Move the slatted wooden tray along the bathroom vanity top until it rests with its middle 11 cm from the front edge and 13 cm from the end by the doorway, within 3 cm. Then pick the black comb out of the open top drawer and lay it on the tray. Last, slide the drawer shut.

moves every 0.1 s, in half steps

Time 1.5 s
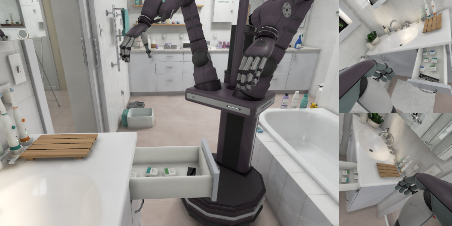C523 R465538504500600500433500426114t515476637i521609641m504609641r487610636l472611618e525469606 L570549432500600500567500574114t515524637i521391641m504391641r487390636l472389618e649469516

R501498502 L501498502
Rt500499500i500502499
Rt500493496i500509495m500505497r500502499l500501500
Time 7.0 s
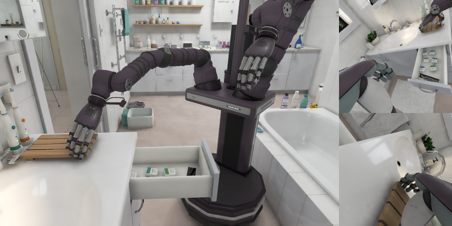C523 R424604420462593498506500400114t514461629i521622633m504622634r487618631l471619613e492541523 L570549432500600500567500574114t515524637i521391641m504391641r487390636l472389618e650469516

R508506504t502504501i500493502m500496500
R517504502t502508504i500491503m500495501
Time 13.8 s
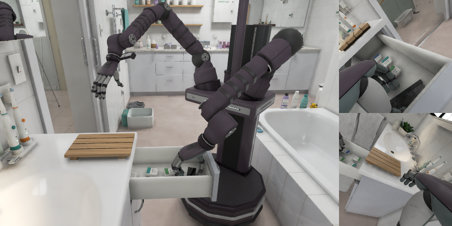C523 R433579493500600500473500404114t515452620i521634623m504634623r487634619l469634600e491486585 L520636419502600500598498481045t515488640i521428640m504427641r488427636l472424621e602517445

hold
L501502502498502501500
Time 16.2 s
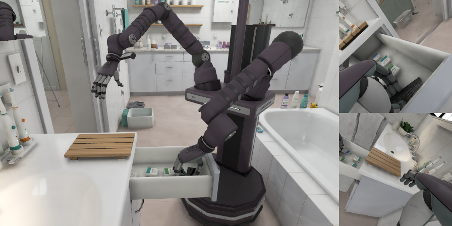C523 R433579493500600500473500404114t515452620i521634623m504634623r487634619l469634600e491486585 L520638419502600500598498480021t515475639i521440640m504439640r487442636l472440621e602520444

L503492500
L503482500
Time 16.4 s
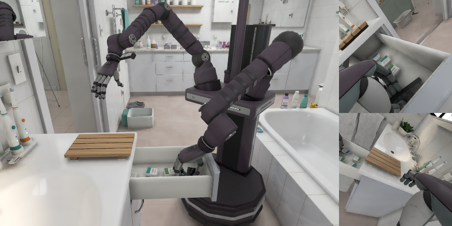C523 R433579493500600500473500404114t515452620i521634623m504634623r487634619l469634600e491486585 L520638419502600500598498479021t515475639i521440640m504438640r487442636l472440621e602520444

L501468502i499503499
L500452503
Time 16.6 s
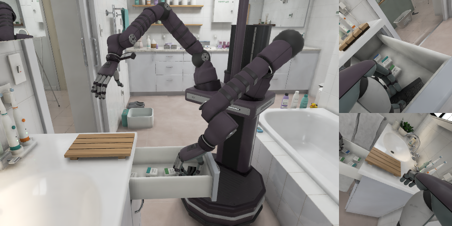C523 R433579493500600500473500404114t515452620i521634623m504634623r487634619l469634600e491486585 L520636419502600500598498480021t515475639i521440640m504438640r487442636l472440621e603518444

L497426503
L496400501i500503499
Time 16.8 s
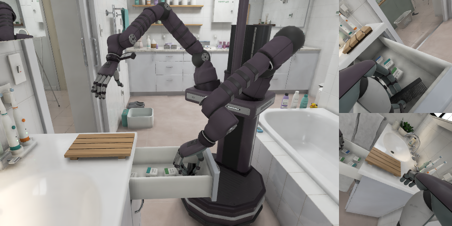C523 R433579493500600500473500404114t515452620i521634623m504634623r487634619l469634600e491486585 L520631419502600500598498480021t515475639i520440640m504438640r487442636l472440621e603516445

L493374501
L491358502
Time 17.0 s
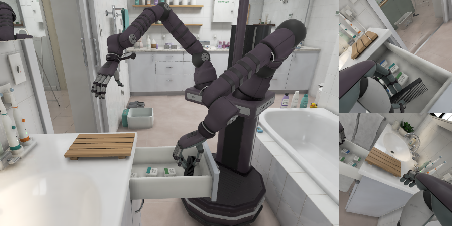C523 R433579493500600500473500404114t515452620i521634623m504634623r487634619l469634600e491486585 L519621419502600500598498479021t515475639i521440640m504438640r487442636l472440621e605510448

L484352503
L471354503
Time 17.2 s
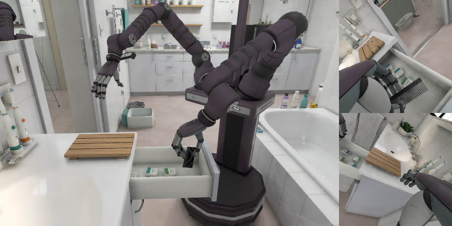C523 R433579493500600500473500404114t515452620i521634623m504634623r487634619l469634600e491486585 L518610419502600500598498480021t515475639i521440640m504438640r487442636l472440621e606504451

L451368503500492500500
L433390503500482500500
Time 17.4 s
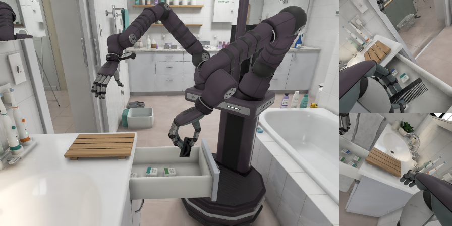C523 R433579493500600500473500404114t515452620i521634623m504634623r487634619l469634600e491486585 L514600419502600500598498481021t515475639i521440640m504438640r487442636l472440621e606500454

L418418504500468500500
L407442503498458501500
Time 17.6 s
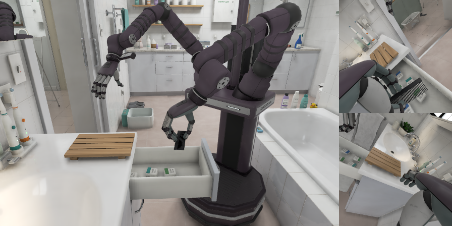C523 R433579493500600500473500404114t515452620i521634623m504634623r487634619l469634600e491486585 L508594419502600500599498489021t515475639i521440640m504438640r487442636l472440621e603497457

L396464504498452501500
L386478505498450501500
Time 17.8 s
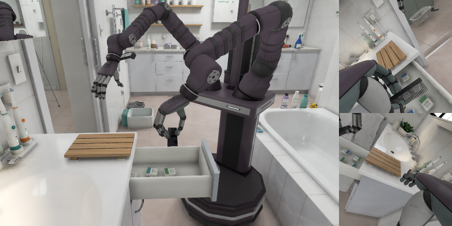C523 R433579493500600500473500404114t515452620i521634623m504634623r487634619l469634600e491486585 L502591419502600500600498499021t515475639i521440640m504438640r487442636l472440621e597495461

L377490504498448501500
L372496503498448501500
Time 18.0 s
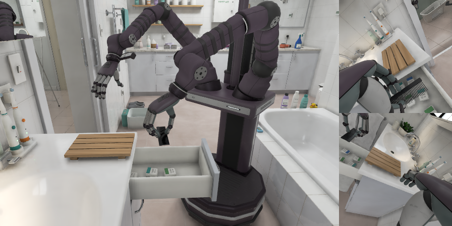C523 R433579493500600500473500404114t515452620i521634623m504634623r487634619l469634600e491486585 L491590420502600501599498516021t515475639i521440640m504438640r487442636l472440621e588495465

L370500504497446503500
L367500504497446503500
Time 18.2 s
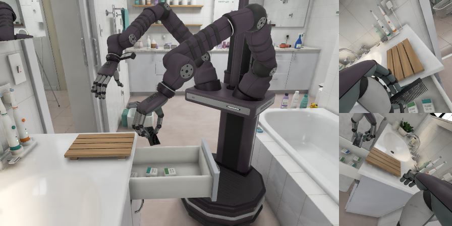C523 R433579493500600500473500404114t515452620i521634623m504634623r487634619l469634600e491486585 L481591420502600501595498530021t515475639i521440640m504438640r487442636l472440621e578497470

L367500504497446503500
L367500504497448503500
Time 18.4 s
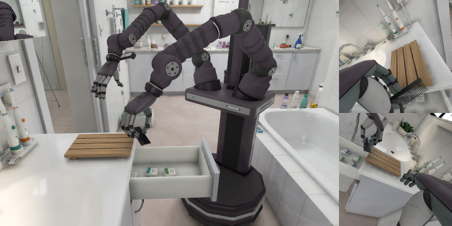C523 R433579493500600500473500404114t515452620i521634623m504634623r487634619l469634600e491486585 L471591420501600502590498543021t515475639i521440640m504438640r487442636l472440621e568500476

L367504504496450501500
L370512504496452501500
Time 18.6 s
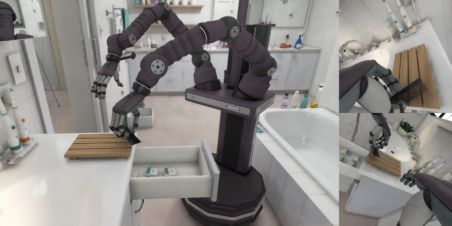C523 R433579494500600500473500404114t515452620i521634623m504634623r487634619l469634600e491486585 L460591420501600501584499555021t515475639i521440640m504438640r487442636l472440621e558507481

L391526505496464501500
L420538505497476503500
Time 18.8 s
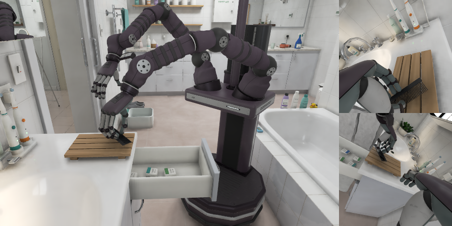C523 R433579494500600500473500404114t515452620i521634623m504634623r487634619l469634600e491486585 L451593420501600501578499563021t515475639i521440640m504438640r487442636l472440621e550518485

L454542504
L478536502
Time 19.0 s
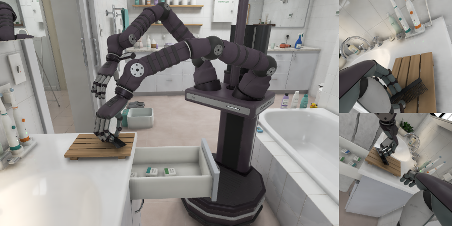C523 R433579494500600500473500404114t515452620i521634623m504634623r487634619l469634600e491486585 L447596421500600500576500565021t515475639i521440640m504438640r487442636l472440621e546526486

L493524501
hold
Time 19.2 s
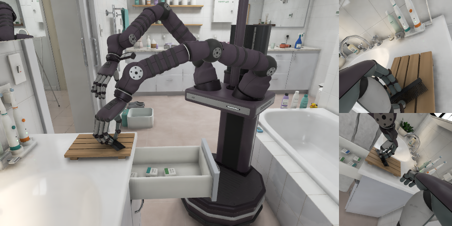C523 R433579494500600500473500404114t515452620i521634623m504634623r487634619l469634600e491486585 L447598421500600500575500566021t515475639i521440640m504438640r487442636l472440621e545528486

hold
hold
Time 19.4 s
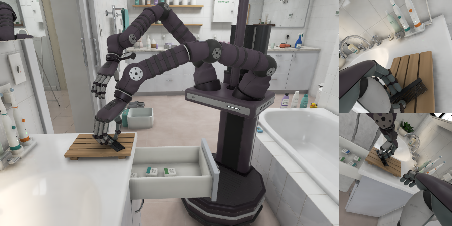C523 R433579494500600500473500404114t515452620i521634623m504634623r487634619l469634600e491486585 L446598421500600500575500566021t515475639i521440640m504438640r487442636l472440621e545529486

hold
hold
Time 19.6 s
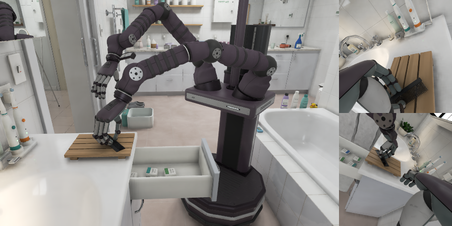C523 R433579494500600500473500404114t515452620i521634623m504634623r487634619l469634600e491486585 L446598420500600500576500566021t515475639i521440640m504438640r487442636l472440621e545529486

hold
L506498501
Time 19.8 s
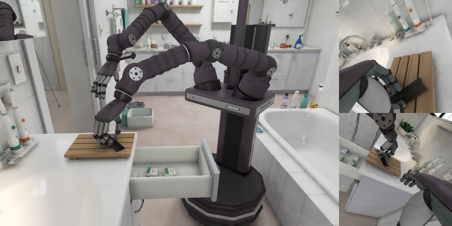C523 R433579494500600500473500404114t515452620i521634623m504634623r487634619l469634600e491486585 L446598420500600500576500566021t515475639i521440640m504438640r487442636l472440621e545529486

hold
L507498499
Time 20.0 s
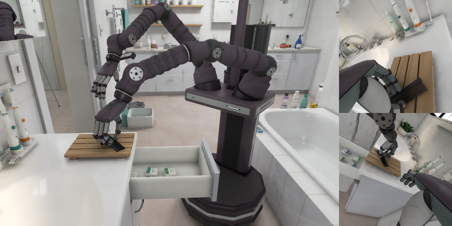C523 R433579494500600500473500404114t515452620i521634623m504634623r487634619l469634600e491486585 L447598420500600500576500566021t515475639i521440640m504438640r487442636l472440621e545529486

hold
hold
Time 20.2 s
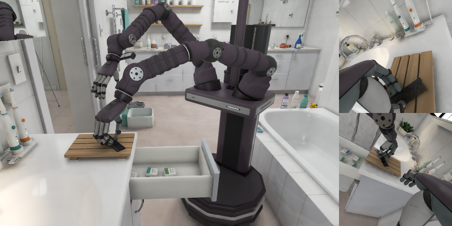C523 R433579493500600500473500404114t515452620i521634623m504634623r487634619l469634600e491486585 L447598420500600500576500566021t515475639i521440640m504438640r487442636l472440621e545528486

hold
L503492500t501496499
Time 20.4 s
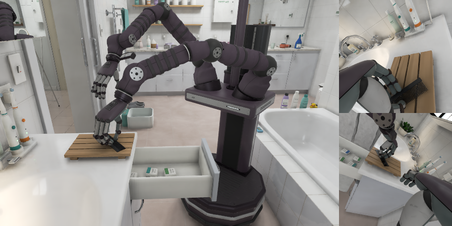C523 R433579493500600500473500404114t515452620i521634623m504634623r487634619l469634600e491486585 L447598420500600500576500566021t515475639i521440640m504438640r487442636l472440621e545528486

L503486500t500499500i500500499m500500499r500498500l500498500
L503474500t500504500i500496500m500497500r500493500l500493500
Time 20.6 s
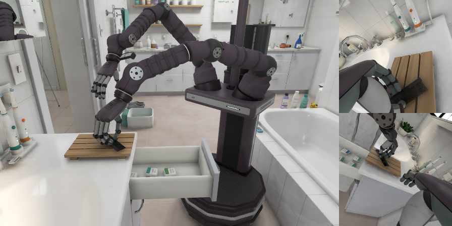C523 R433579493500600500473500404114t515452620i521634623m504634623r487634619l469634600e491486585 L447598420500600500576500566021t515476639i521440639m504438640r487441636l472439621e545528486

L507462502t500508501i500493501m500494501r500490500l500491500
L521442501498502501500i500493502l500492500
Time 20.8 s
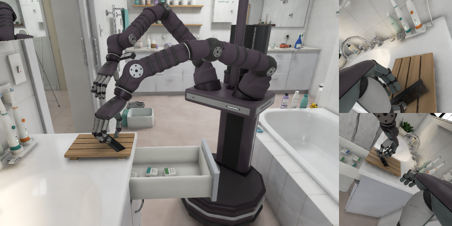C523 R433579493500600500473500404114t515452620i521634623m504634623r487634619l469634600e491486585 L447595420500600500576500566030t515480639i521435640m504434640r487434636l472432621e545527486

L541428500498504504500i500496501
L574444497496510508500m500499500e550380511
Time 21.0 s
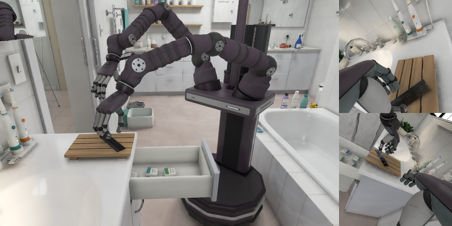C523 R433579494500600500473500404114t515452620i521634623m504634623r487634619l469634600e491486585 L450590420499600499576501565035t515483640i521433641m504433641r487432636l472430621e547522487

L602470495496514511500e564370515
L627498493494516515500
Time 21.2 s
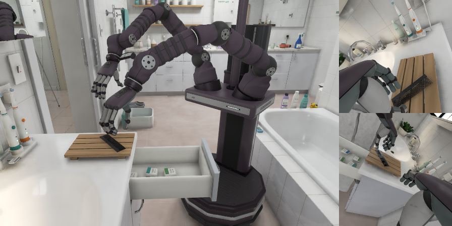C523 R433579494500600500473500404114t515452620i521634623m504634623r487634619l469634600e491486585 L457587420496600498579505561035t515483640i521433641m504433641r487432636l472430621e552511488

L646514487494518515500
L659524487494518518500
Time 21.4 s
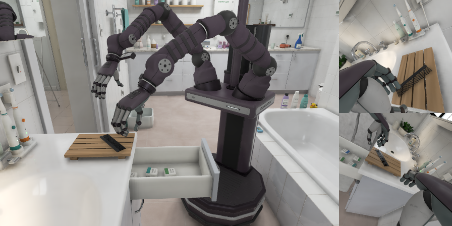C523 R433579494500600500473500404114t515452620i521634623m504634623r487634619l469634600e491486585 L467588419491600496581509557036t515484640i521433641m504433641r487432636l472430621e558502489

L665528488494520518500
L666530492494522518500
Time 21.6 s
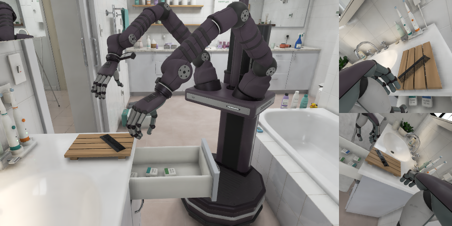C523 R433579493500600500473500404114t515452620i521634623m504634623r487634619l469634600e491486585 L479591417486599495584515553036t515484640i521433641m504433641r487432636l472430621e567494485

L666530492493522516500
L664530494493522516500
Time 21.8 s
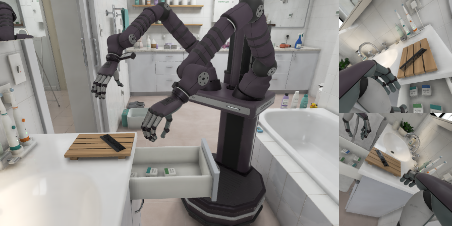C523 R433579493500600500473500404114t515452620i521634623m504634623r487634619l469634600e491486585 L492593417481598494586519548036t515484640i521433641m504433641r487432636l472430621e578489480

R503498500 L663528492492522519500
L662528491492522519500e677500414
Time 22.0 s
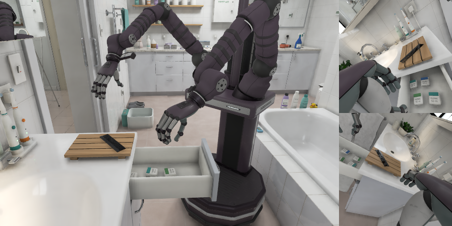C523 R433579493500600500473500404114t515452620i521634623m504634623r487634619l469634600e491486585 L504596416476597492587525542036t515484640i521433641m504433641r487432636l472430621e591487473

L662526491492522519500e676510425
L660526492492524519500e667518440
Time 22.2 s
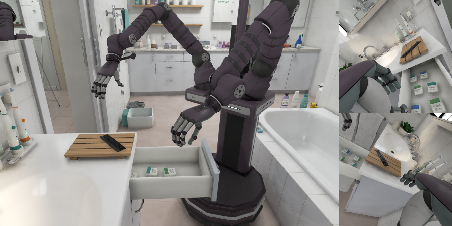C523 R433579493500600500473500404114t515452620i521634623m504634623r487634619l469634600e491487585 L516598415471595491588530537036t515484640i521433641m504433641r487432636l472430621e604487467

L660526492493524521500
L660528492495524519500
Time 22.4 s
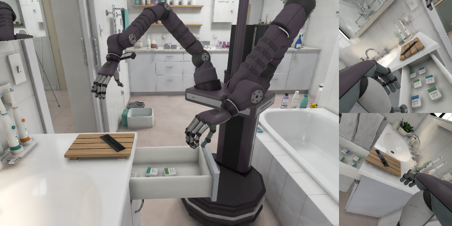C523 R433579493500600500473500404114t515452620i521634623m504634623r487634619l469634600e491486585 L528600414466594490589535530036t515484640i521433641m504433641r487432636l472430621e616488463

L661530493495522519500
L661536493495524519500
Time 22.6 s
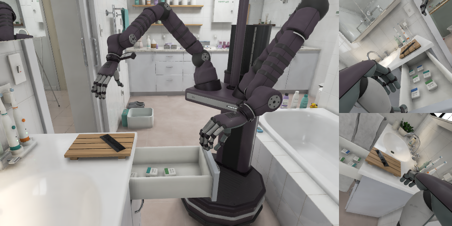C523 R434579493500600500473500404114t515452620i521634623m504634623r487634619l469634600e491486585 L540602413461592491588540524036t515484640i521433641m504433641r487432636l472430621e627490461

L659544493493524521500
L644566494495522519500
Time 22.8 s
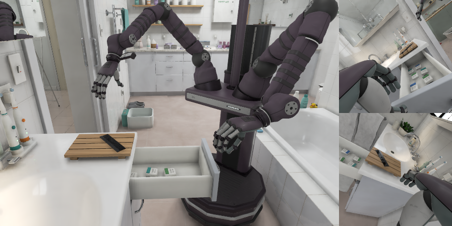C523 R434579493500600500473500404114t515452620i521634623m504634623r487634619l469634600e491486585 L551604412456589491587545518036t515484640i521433641m504432641r487432636l472430621e635492460

L618596497497518515500
L582618496
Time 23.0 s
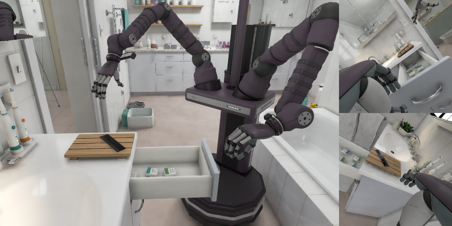C523 R434579493500600500473500404114t515452620i521634623m504634623r487634619l469634600e491486585 L560612412452587492586549513036t515484640i521433641m504433641r487432636l472430621e640497457

L544628498
L518616501
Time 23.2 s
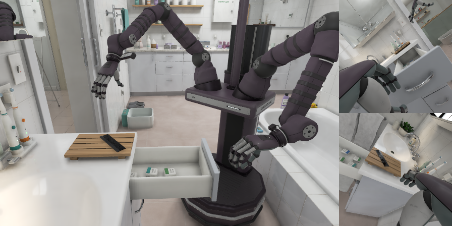C523 R434579493500600500473500404114t515452620i521634623m504634623r487634619l469634600e491486585 L563619412450587493586550512036t515484640i521433641m504433641r487432636l472430621e642504452

L504590502500502500500
L501560502
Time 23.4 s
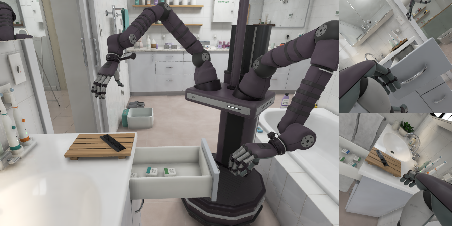C523 R434579493500600500473500404114t515452620i521634623m504634623r487634619l469634600e491486585 L563629412450586494586550512036t515484640i521433641m504433641r487432636l472430621e642511448

hold
hold
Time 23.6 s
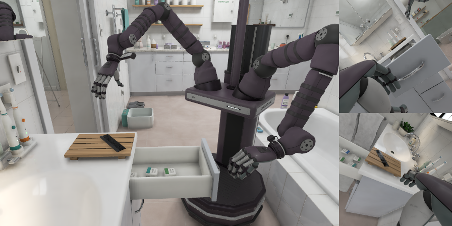C523 R434579493500600500473500404114t515452620i521634623m504634623r487634619l469634600e491486585 L563631412450587494586550511036t515484640i521433641m504433641r487432636l472430621e641514447

hold
hold
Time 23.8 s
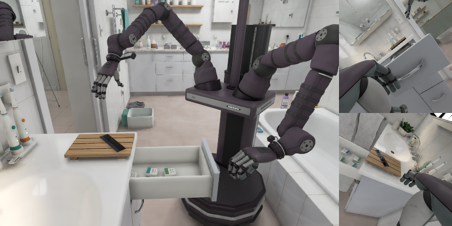C523 R434579493500600500473500404114t515452620i521634623m504634623r487634619l469634600e491486585 L563631412450587494586550511036t515484640i521433641m504433641r487432636l472430621e641514446

hold
hold
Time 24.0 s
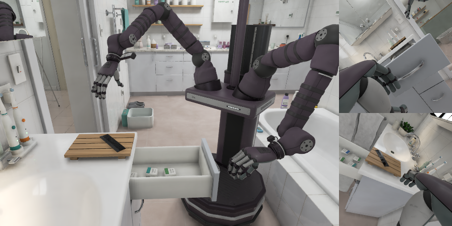C523 R434579493500600500473500404114t515452620i521634623m504634623r487634619l469634600e491486585 L563631412450587494586550511036t515484640i521433641m504433641r487432636l472430621e641514446

hold
L497498503
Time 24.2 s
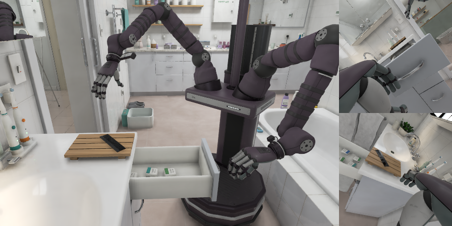C523 R434579493500600500473500404114t515452620i521634623m504634623r487634619l469634600e491486585 L563631412450587494586550511036t515484640i521433641m504433641r487432636l472430621e641514446

hold
hold
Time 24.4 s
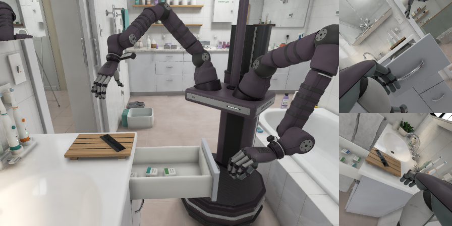C523 R434579493500600500473500404114t515452620i521634623m504634623r487634619l469634600e491486585 L563631412450587494586550511036t515484640i521433641m504433641r487432636l472430621e641514446

L498498501
hold
